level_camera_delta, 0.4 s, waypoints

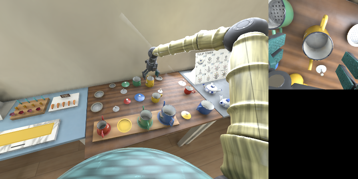R 149 582 739, 0 100 -1, 96 0 28, 112. Base. Camera 1489, 0 71 70, 100 0 0

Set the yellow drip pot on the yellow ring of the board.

R505504507501500499500 B500500499
